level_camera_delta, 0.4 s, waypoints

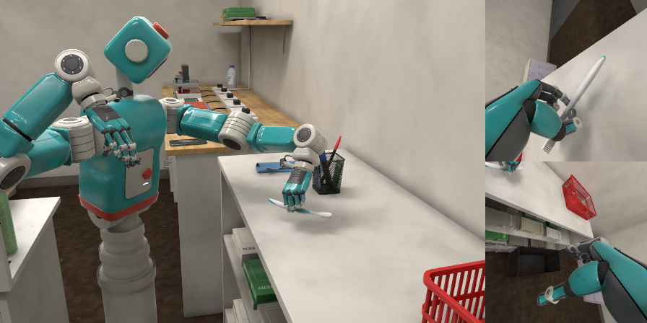R -216 215 679, 0 100 0, 83 0 -56, 63, tips 10 -8 81, 14 69 82, 3 70 83, -8 70 80, -19 69 68. L 112 383 804, 12 99 -9, 61 0 79, 2, tips 12 -20 71, 13 -34 72, 4 -29 43, -7 -28 39, -14 -26 35. Camera 409, 0 32 95, 100 0 0

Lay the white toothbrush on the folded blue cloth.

R501500501500500500500 L464475589500471500498t500495499i501505497m500500501r500500500l500499500
